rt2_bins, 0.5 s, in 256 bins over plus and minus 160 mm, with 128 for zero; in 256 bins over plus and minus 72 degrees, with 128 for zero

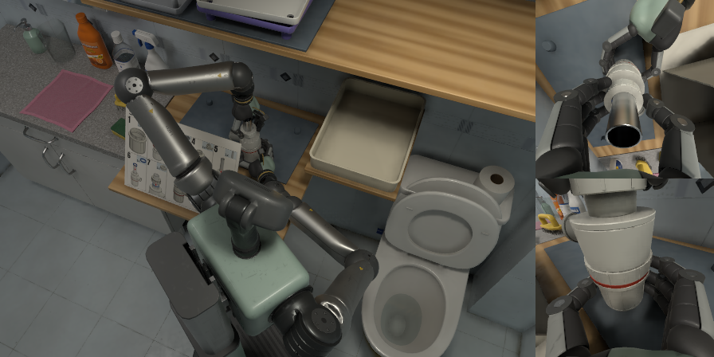R 332 446 46, 25 94 -22, 97 -26 2, 61, tips 0 -44 145, 23 37 147, 0 34 146, -23 34 146. L 326 453 159, 1 0 -100, -98 -20 -1, 49, tips 0 32 146, 23 -27 147, 0 -34 147, -23 -27 147. Base. Camera -128 -430 1339, 28 48 -83, 83 -56 -4

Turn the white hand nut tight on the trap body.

0 128 128 128 128 128 128 163 128 128 128 128 128 128 128 128 128 128 128 128 128 129 127 129 128 25 189 128 122 126 128 132 127 128 133 127 128 132 127 128 128 128
